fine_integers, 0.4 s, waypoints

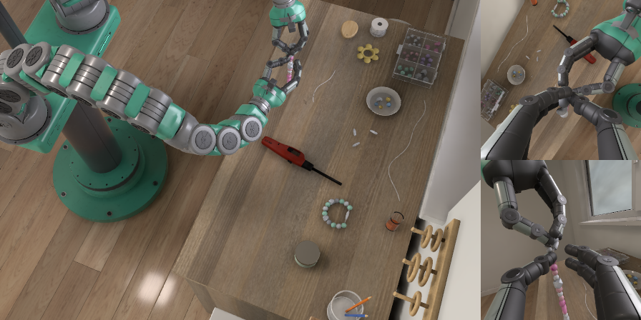R 803 112 253, 27 96 7, 95 -26 -15, 11, tips 0 -15 146, 12 14 146, -12 14 146. L 806 135 292, 29 -20 -94, -88 -43 -18, 1, tips 0 17 146, 12 8 141, -12 -9 148. Camera 982 -731 1420, -17 40 -90, 95 31 -4
80277,11216,25322,-13997,-8964,-13364,1148,0,-1482,14552,1152,1395,14645,-1152,1358,14647,80617,13484,29186,25901,-16746,5569,63,0,1720,14570,1151,817,14056,-1151,-923,14751

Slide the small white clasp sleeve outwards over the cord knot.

80082,10510,25371,-13995,-8964,-13364,1176,0,-1467,14538,1152,1360,14643,-1152,1287,14637,80618,13491,29195,25904,-16747,5567,0,0,32,13896,1151,979,13959,-1151,1864,13157
